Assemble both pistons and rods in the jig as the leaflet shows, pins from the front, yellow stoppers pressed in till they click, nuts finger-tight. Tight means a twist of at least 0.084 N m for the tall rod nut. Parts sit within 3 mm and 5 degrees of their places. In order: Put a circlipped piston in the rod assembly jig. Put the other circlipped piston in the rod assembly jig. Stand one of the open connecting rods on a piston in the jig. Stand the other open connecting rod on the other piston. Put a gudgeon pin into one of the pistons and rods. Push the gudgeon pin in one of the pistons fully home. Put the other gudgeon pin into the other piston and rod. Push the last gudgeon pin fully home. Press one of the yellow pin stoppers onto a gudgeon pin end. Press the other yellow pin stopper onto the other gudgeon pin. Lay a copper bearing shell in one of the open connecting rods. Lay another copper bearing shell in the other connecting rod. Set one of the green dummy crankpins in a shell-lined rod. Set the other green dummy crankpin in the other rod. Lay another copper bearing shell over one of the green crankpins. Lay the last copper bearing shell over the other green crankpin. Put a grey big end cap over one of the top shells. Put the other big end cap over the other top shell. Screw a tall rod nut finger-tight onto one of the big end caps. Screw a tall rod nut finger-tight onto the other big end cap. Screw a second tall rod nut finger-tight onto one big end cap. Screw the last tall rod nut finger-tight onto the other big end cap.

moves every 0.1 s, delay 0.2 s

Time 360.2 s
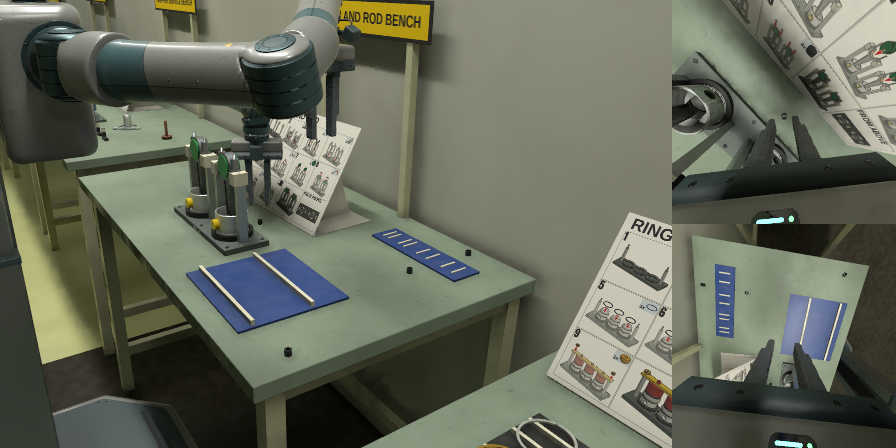C522 R489573541500600500416500446036e474530461 L447637617500600500600500503030e392564681

hold
hold
hold
R498499500 L499507499500497499500
L499516498500495499500
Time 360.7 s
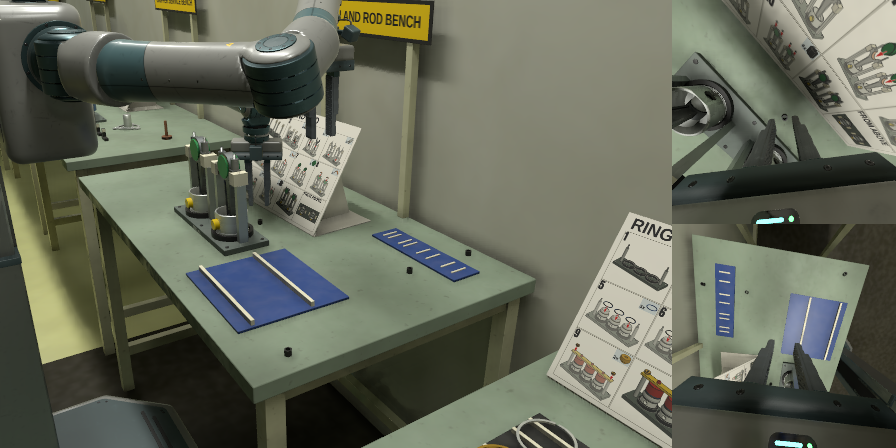C522 R489573541500600500416500446036e474530462 L447638617500600500600500503030e392564681

L499525497500493500500
L499529498500493500500
L499528498
L499523499
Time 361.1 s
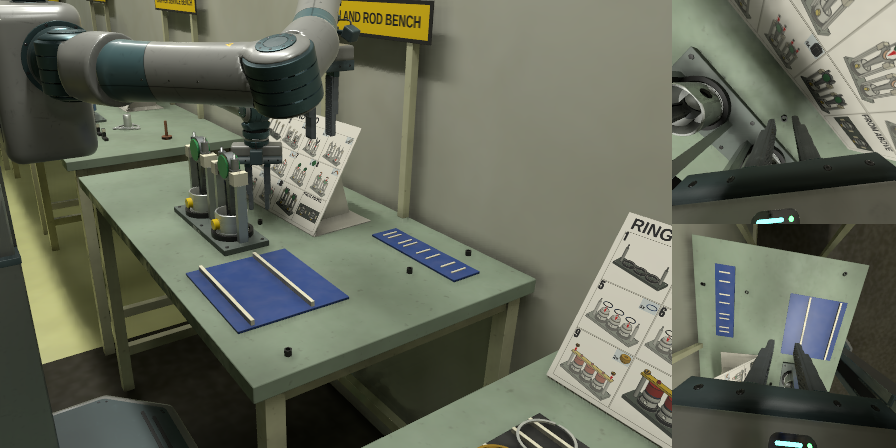C522 R489573541500600500416500446036e474530461 L447641617500600500600500507030e392567681

L499514500
L498507500500499499500
hold
hold
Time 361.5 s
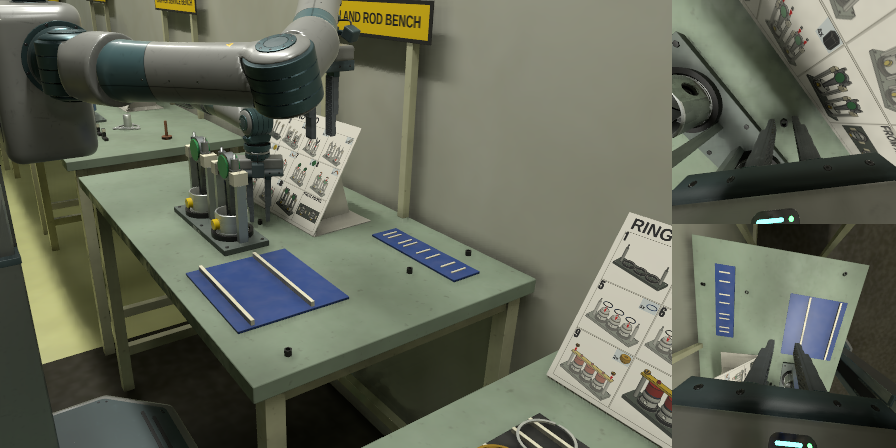C522 R489573541500600500416500446036e474530461 L447649616500600500599500511030e391572679

hold
hold
L499499501499500500470
hold
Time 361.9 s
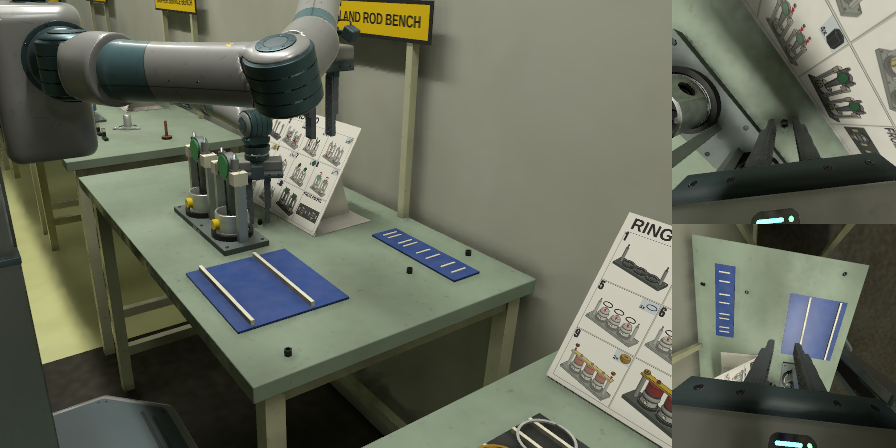C522 R489573541500600500416500446036e474530461 L447650616500600500599500512030e390572679

hold
L499499500500500500500
hold
hold
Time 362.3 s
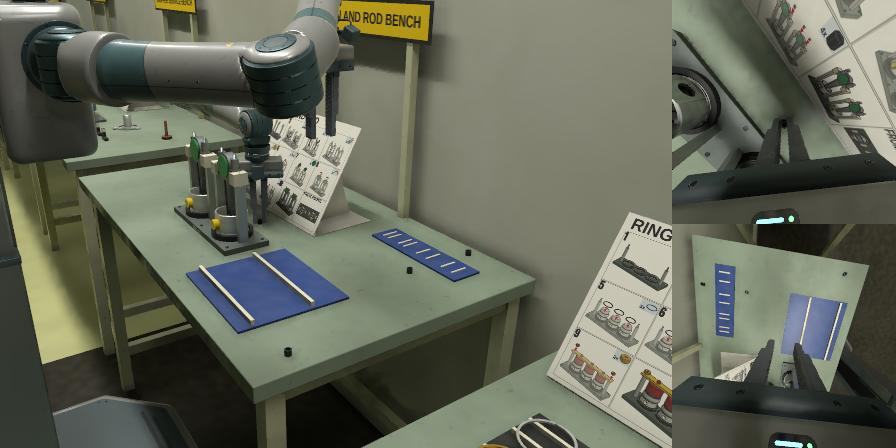C522 R489573541500600500416500446036e474530461 L447650616500600499599500512012e390572679

hold
hold
L499490500e503492501
L499480500
L499469501
